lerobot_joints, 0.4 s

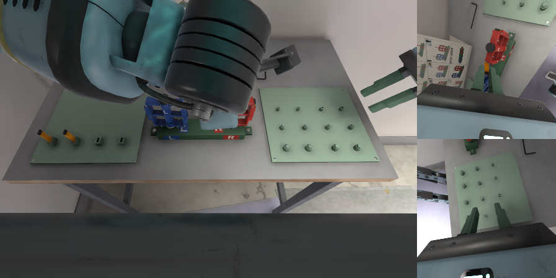R joints 118 73 -94 91 -53 76 -79, 493 -369 95, 0 61 -79, 100 1 0, 36. L joints 128 12 -89 122 -114 96 21, 440 -14 162, 56 -4 -83, -83 -7 -56, 11. Torso joints 383. Base. Head 0 60. Camera 190 0 442, 50 0 -87, 0 -100 0
{"right_j1.pos": 118.0, "right_j2.pos": 73.2, "right_j3.pos": -93.9, "right_j4.pos": 91.0, "right_j5.pos": -53.1, "right_j6.pos": 75.5, "right_j7.pos": -79.1, "right_grip.pos": 33, "left_j1.pos": 128.4, "left_j2.pos": 12.3, "left_j3.pos": -89.4, "left_j4.pos": 121.6, "left_j5.pos": -113.7, "left_j6.pos": 96.4, "left_j7.pos": 21.3, "left_grip.pos": 10, "t1.pos": 382.7, "forward.pos": 0.0, "left.pos": 0.0, "turn_left.pos": 0.0, "pan.pos": 0.1, "tilt.pos": 60.1}

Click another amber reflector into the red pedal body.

{"right_j1.pos": 118.0, "right_j2.pos": 73.2, "right_j3.pos": -93.9, "right_j4.pos": 91.0, "right_j5.pos": -53.1, "right_j6.pos": 75.5, "right_j7.pos": -79.1, "right_grip.pos": 33, "left_j1.pos": 127.6, "left_j2.pos": 11.8, "left_j3.pos": -90.2, "left_j4.pos": 121.4, "left_j5.pos": -114.8, "left_j6.pos": 96.0, "left_j7.pos": 21.8, "left_grip.pos": 0, "t1.pos": 382.8, "forward.pos": 0.0, "left.pos": 0.0, "turn_left.pos": 0.0, "pan.pos": 0.2, "tilt.pos": 60.0}
